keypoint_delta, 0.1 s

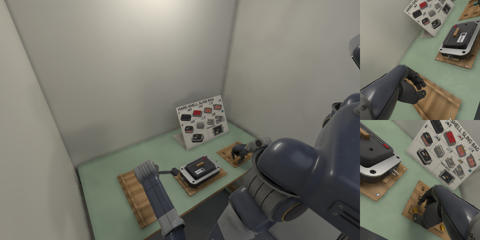R 375 783 803, 0 100 0, -56 0 83, 14, tips 15 26 124, 16 66 125, 6 43 74, -10 41 66, -21 39 59. L -96 679 530, 0 100 0, 8 0 -100, 5, tips 15 -36 125, 24 -55 126, 7 -56 126, -10 -40 66, -21 -39 60. Base. Camera 1623, 1 53 85, 100 -3 0

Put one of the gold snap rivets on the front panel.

R500500500502500496497500503t500499500i500501500m500500501r500500501l500501500 L500500500500500505501500496t500494500i500504500m500505500r500500500l500500500 B500500500
